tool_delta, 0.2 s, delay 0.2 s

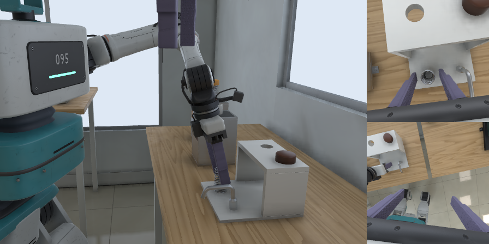R -6 2 506, 0 100 0, -20 0 -98, 128. L 104 345 790, 25 97 4, 16 0 -99, 60. Base. Camera 1159, 0 25 97, 100 -2 0

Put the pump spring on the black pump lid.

R500500500 L500500500500500500474 B500500500
